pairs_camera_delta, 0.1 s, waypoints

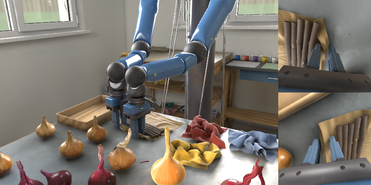R -78 130 1009, 4 95 31, 73 -24 64, 28. L -4 154 927, 4 95 31, -73 24 -64, 23. Base. Camera 452, -3 -95 -31

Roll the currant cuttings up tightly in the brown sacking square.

R: position x=+0 y=+0 z=+0 rotation rx=-0.1 ry=-0.4 rz=-0.1 grip=-6 | L: rotation rx=-0.1 ry=+0.0 rz=+0.2 grip=-6 | base forward=+0 left=+0 turn_left=+0.0
